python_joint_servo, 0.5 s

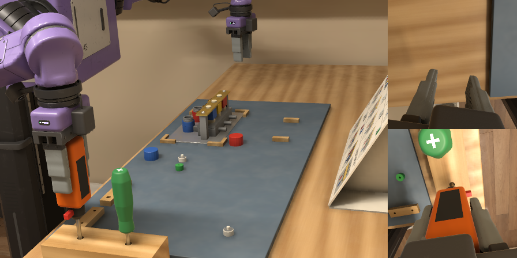R joints 136 103 61 90 -49 -135 42, 363 -628 177, 0 0 -100, -6 -100 0, 46. L joints 75 84 106 115 -54 -111 47, 429 384 128, 0 0 -100, -34 -94 0, 40. Torso joints 741. Base. Camera 807 -1419 558, -27 90 -34, 96 27 -7
right.servo_j([2.382, 1.801, 1.061, 1.575, -0.862, -2.357, 0.733])
right.gripper.move(0.046)
left.servo_j([1.305, 1.470, 1.849, 2.015, -0.950, -1.946, 0.828])
left.gripper.move(0.040)
torso.move(0.741)
base.move(0.000, 0.000, 0.000)

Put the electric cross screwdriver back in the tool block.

right.servo_j([2.382, 1.817, 1.028, 1.583, -0.909, -2.299, 0.693])
right.gripper.move(0.036)
